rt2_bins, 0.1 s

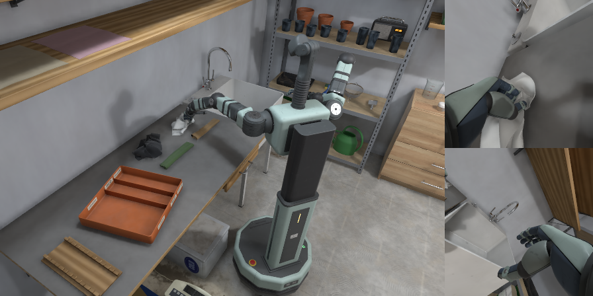R 462 -239 1066, 55 17 -82, 78 25 57, 66, tips 13 0 104, 18 79 105, 4 79 105, -10 79 102. L 692 373 864, 3 3 -100, -100 -8 -4, 0, tips 13 -39 101, 17 -50 105, 3 -50 103, -10 -48 101. Base. Camera -1020 781 2039, 73 -28 -62, -33 -94 3

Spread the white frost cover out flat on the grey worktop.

0 128 128 128 128 128 128 47 128 128 128 128 128 128 128 128 128 128 128 128 128 128 132 128 128 128 255 128 128 128 128 128 128 128 128 128 128 128 128 128 128 128
